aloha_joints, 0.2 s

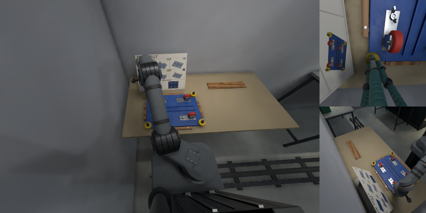R joints -58 46 53 67 -20 70 38, 603 226 50, 0 0 -100, -71 -70 1, 19. Torso joints 730. Base. Camera 12 164 733, 56 -4 -83, -6 -100 0
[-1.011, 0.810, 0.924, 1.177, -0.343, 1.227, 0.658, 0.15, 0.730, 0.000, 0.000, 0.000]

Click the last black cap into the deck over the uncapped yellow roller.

[-1.004, 0.801, 0.922, 1.169, -0.348, 1.239, 0.655, 0.24, 0.731, 0.000, 0.000, 0.000]
